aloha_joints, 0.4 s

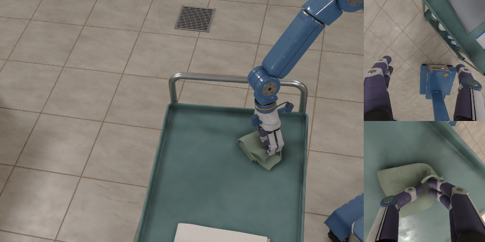R joints 138 17 91 -1 -46 -95, 578 -280 836, 3 20 -98, 10 97 20, 9, tips 0 -12 142, 12 14 145, -12 15 145. L joints 124 0 66 0 -57 90, 658 225 826, 0 0 -100, 0 -100 0, 126, tips 0 75 145, 12 -74 147, -12 -74 147. Torso joints 599. Camera 1274 558 2261, -29 -57 -77, -85 52 -7
[2.164, 0.000, 1.155, 0.000, -0.994, 1.571, 1.00, 0.000, 0.075, 0.145, 0.012, -0.074, 0.147, -0.012, -0.074, 0.147, 2.410, 0.294, 1.584, -0.018, -0.797, -1.656, 0.07, 0.000, -0.012, 0.142, 0.012, 0.014, 0.145, -0.012, 0.015, 0.145, 0.599]

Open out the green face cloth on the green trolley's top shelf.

[2.162, -0.001, 1.151, 0.000, -0.996, 1.571, 1.00, 0.000, 0.075, 0.145, 0.012, -0.074, 0.147, -0.012, -0.074, 0.147, 2.407, 0.297, 1.584, -0.019, -0.797, -1.658, 0.03, 0.000, -0.011, 0.142, 0.012, 0.010, 0.144, -0.012, 0.010, 0.144, 0.599]
